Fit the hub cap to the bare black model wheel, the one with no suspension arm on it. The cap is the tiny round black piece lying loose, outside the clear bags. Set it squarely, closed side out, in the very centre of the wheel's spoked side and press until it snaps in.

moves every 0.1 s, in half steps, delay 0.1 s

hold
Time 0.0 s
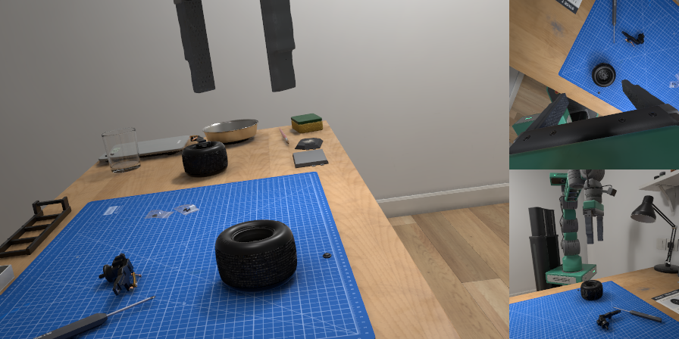C514 R495516399500600500431500572110e584457399

hold
Re508498497
hold
Re515498493
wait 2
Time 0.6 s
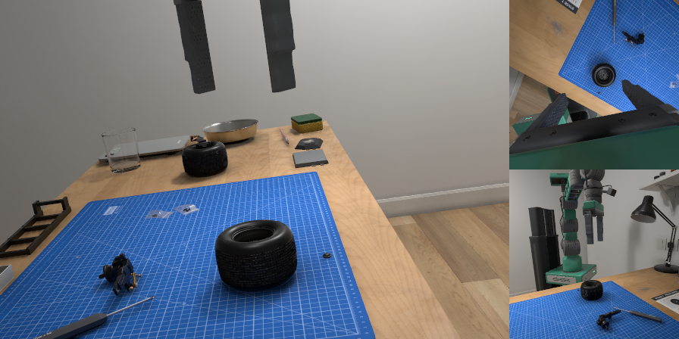C514 R495516399500600500431500572110e586457398

R513522515500502500460
R532552531500504500460
R544574540501506501460
R547586543503506500460
R545596546503506500460e535498498
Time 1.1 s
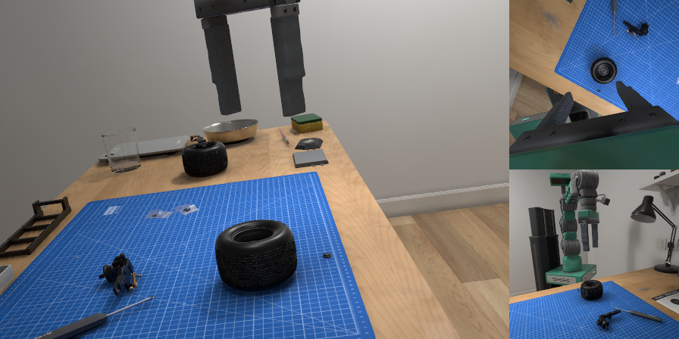C514 R501526404500600499433500574083e593458397

R542598540501506501460e525498500
R537600533500506500460e514502500
R532602528500506500467e503506500
R523602522501506499500e492506503
R516594515501506501500
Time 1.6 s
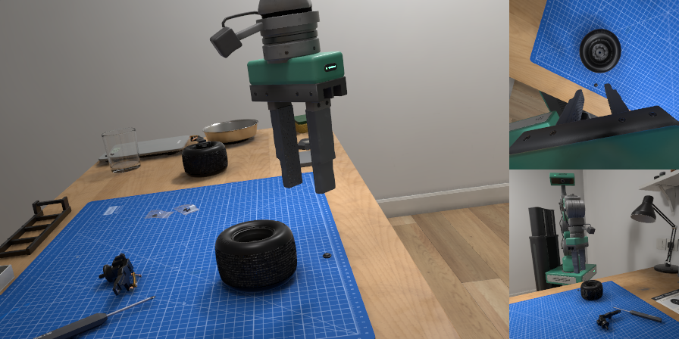C514 R511552414500600499437501578039e599459397

R509574508501506501500
R506552503500506500500
R501526501
hold
hold
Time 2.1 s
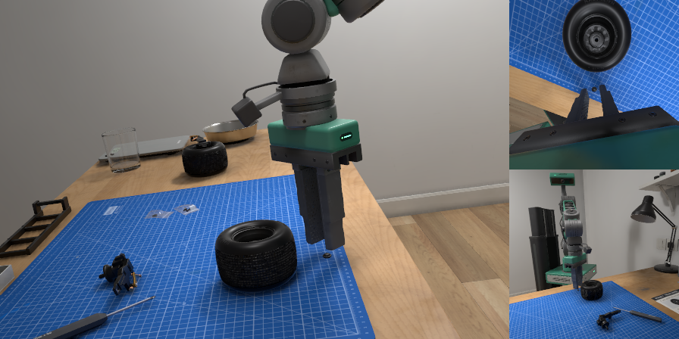C514 R513569417500600500441501580024e595460398

hold
hold
R500508500
R500516500
R500518500
R500514500
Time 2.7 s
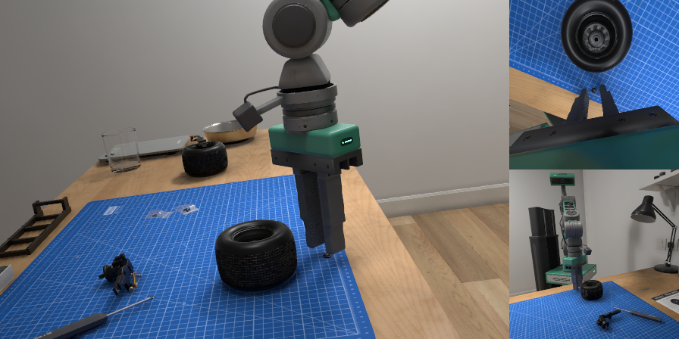C514 R513571417500600500441500580024e594460398

R500512500
R500510500
hold
hold
R500502500500500500476
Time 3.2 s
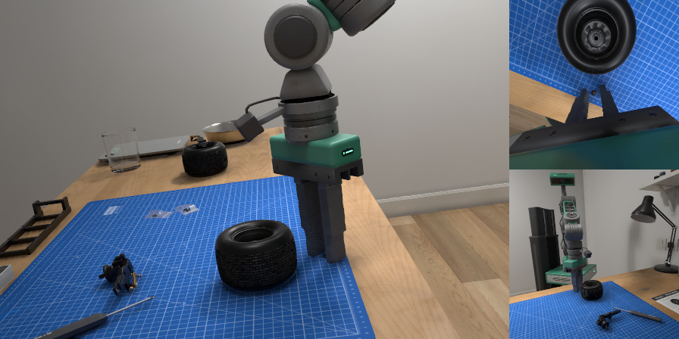C514 R513573417500600500441500580024e593461399

hold
hold
hold
hold
hold
hold
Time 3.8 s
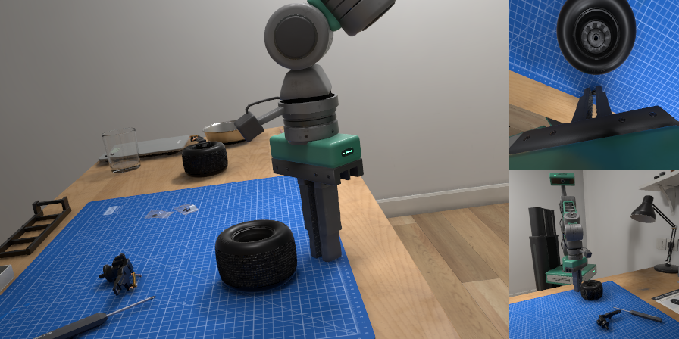C514 R513573417500600500441500580009e593461399

hold
R501482499
R499458499
R493430499
R487414496
R476410490
R462418485
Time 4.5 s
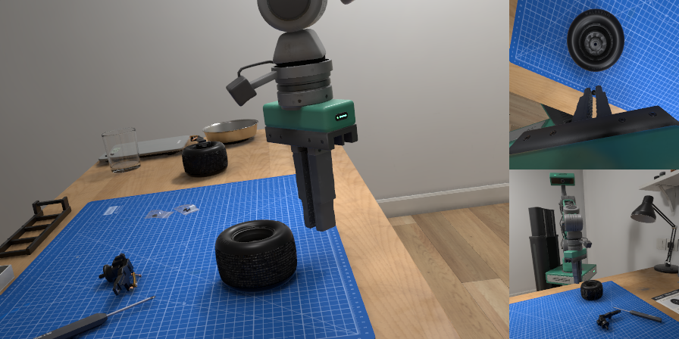C514 R512560416499600500441500580009e597459397

R440444475
R426476470
R427512471
R443536478
R463542486
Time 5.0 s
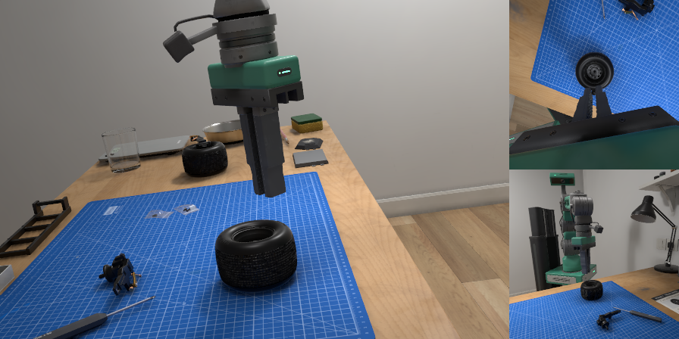C514 R497549410501600500441500580009e586460398

R480536492
R494520497
R500508500
hold
hold
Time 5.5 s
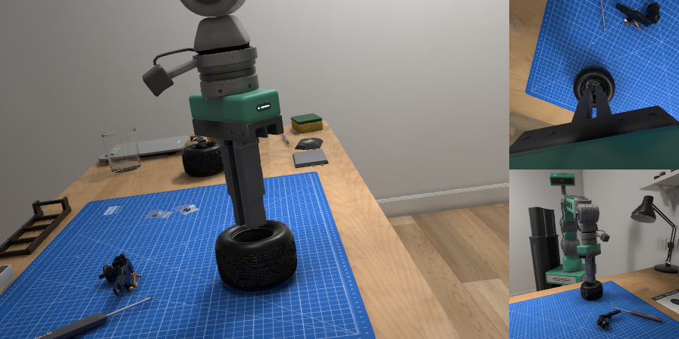C514 R492556408500600500441500580009e581462399

hold
R500510500
R500520500500502500500
R500524500500508500500
R500520500500512500500
R500516500500514500500
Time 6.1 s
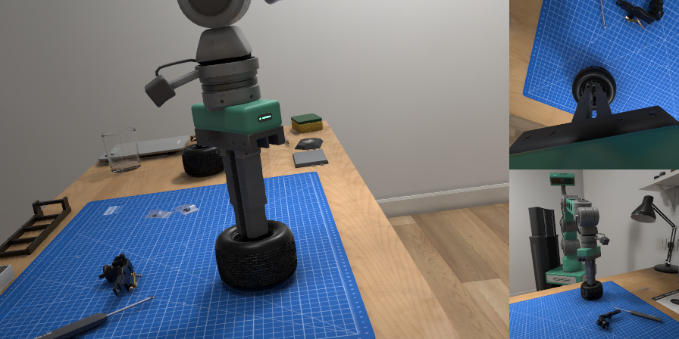C514 R492560408500600500443500582009e580463399

R500514500500516500500
R500512500500516500500
R500508500500516500500
R500504500
hold
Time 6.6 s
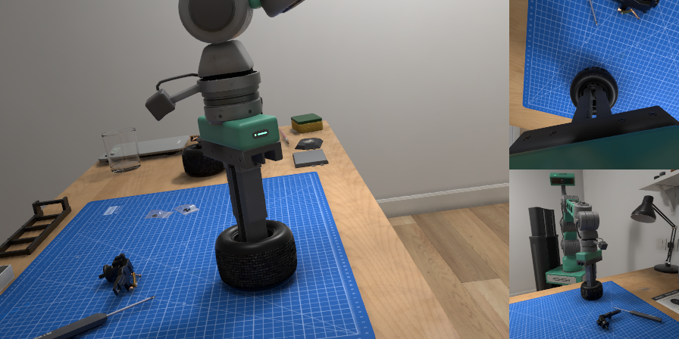C514 R492563408500600500454500589009e579463399

hold
hold
R500500500500500500510
R500500500500500500505
hold
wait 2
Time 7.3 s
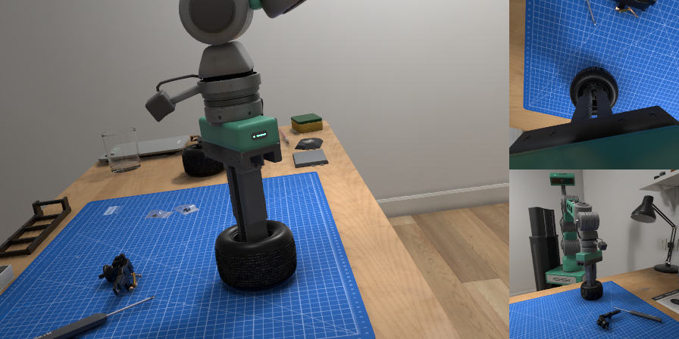C514 R492563408500600500456500590012e579463399

hold
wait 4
R500500500500500500497
hold
R500500500500500500497
R500500500500500500497
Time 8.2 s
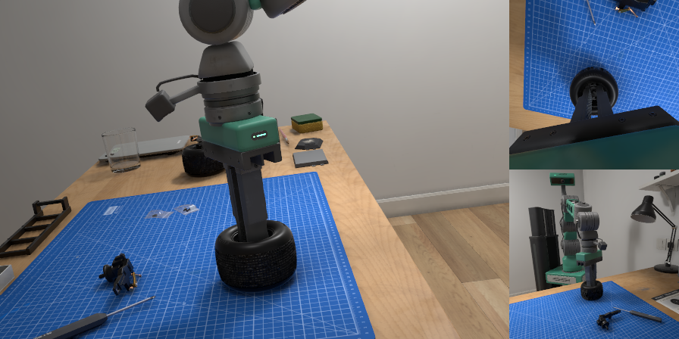C514 R492563408500600500456500590009e579463399

hold
hold
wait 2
R500496500500500500491
R500492500
hold
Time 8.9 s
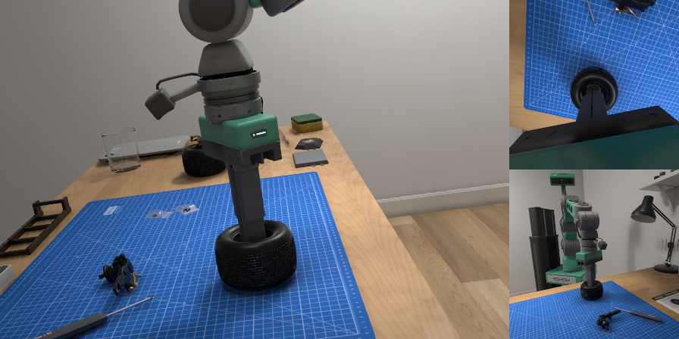C514 R492563408500600500455500590000e579463399

hold
hold
R500502500
R500506500
R500508500
R500506500
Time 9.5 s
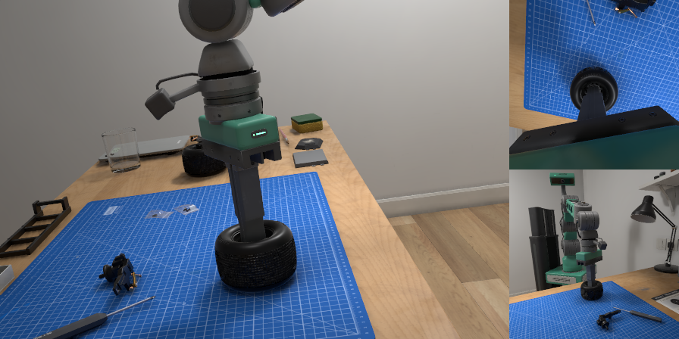C514 R492563408500600500456500590000e579463399

R500508500
R500510500
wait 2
R500488500
R500464500500500500540
R500432500501500501540
R500414500500500500540
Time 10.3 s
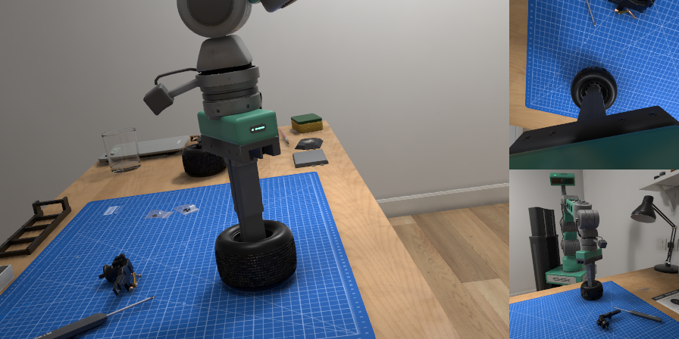C514 R492560408500600500456500590000e580463399

R500410500500500500540
R500418500500500500540
R500436500500500500540
R500452500500500497540
R500474500500500497540
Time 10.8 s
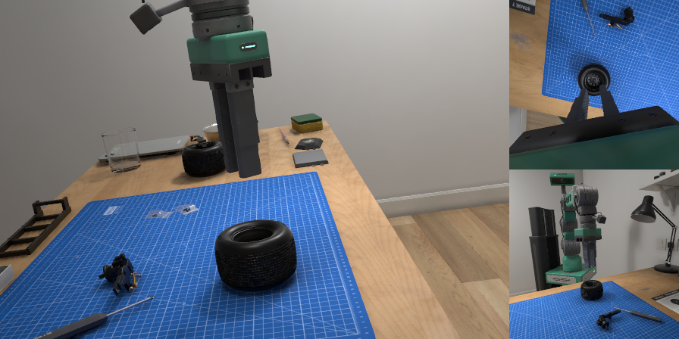C514 R492539408499600500455500590029e584460398

R499490499500500500540
R500500500500500500540
R501502501500500500540
R500502500500500500540
R500500500500500500536
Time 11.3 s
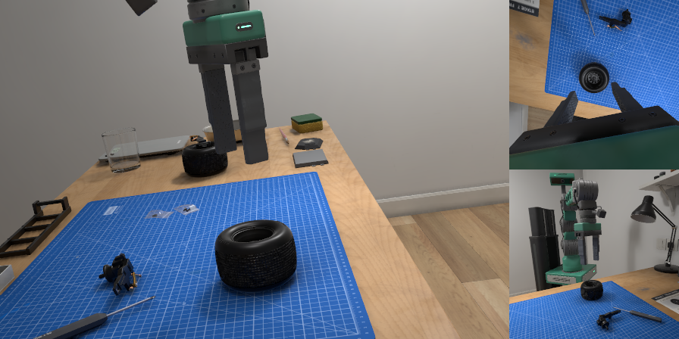C514 R492536408500600500455500590074e584460398

R500500500
hold
hold
hold
hold
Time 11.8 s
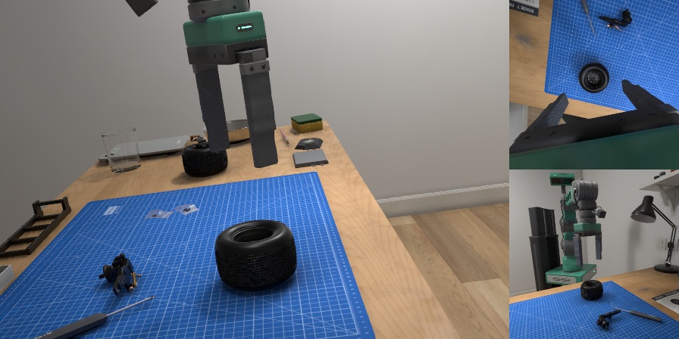C514 R492536408500600500455500590110e584460398

hold
hold
hold
hold
hold
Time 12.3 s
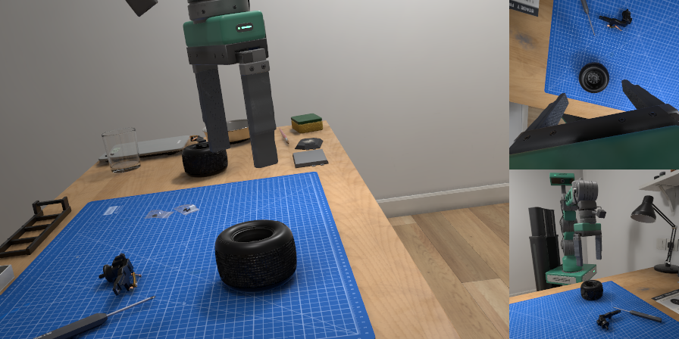C514 R492536408500600500455500590110e584460398

hold
hold
hold
hold
hold
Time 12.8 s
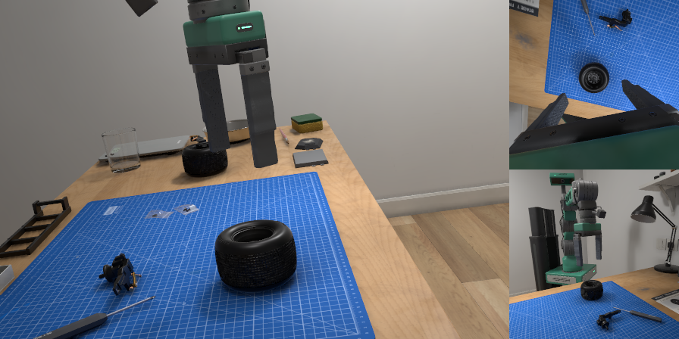C514 R492536408500600500455500590110e584460398

done
